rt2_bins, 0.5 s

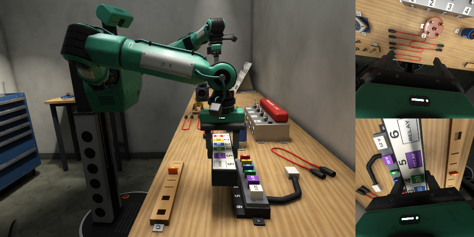R 595 -617 113, -1 0 -100, -100 0 1, 57. L 589 18 296, 0 0 -100, 0 -100 0, 110. Base. Camera 581 -1219 377, -16 95 -26, 99 15 -7

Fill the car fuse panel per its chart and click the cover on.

0 128 127 124 128 128 128 137 128 128 128 128 128 128 0 128 128 128
